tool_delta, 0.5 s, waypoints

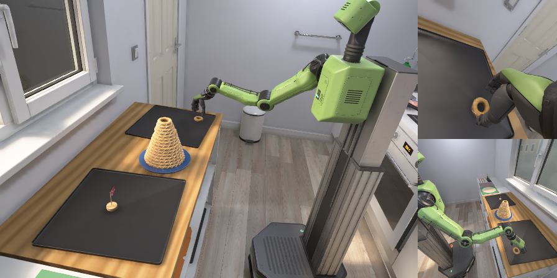R -10 699 1547, -2 100 -1, -64 -1 77, 65, tips 15 7 125, 21 87 126, 4 87 125, -13 88 122. Base. Camera 758, 4 49 87, 100 -7 0

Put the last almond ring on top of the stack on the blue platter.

R493506509499500501501t500500500i500500499m500500500r500500500 B500500500
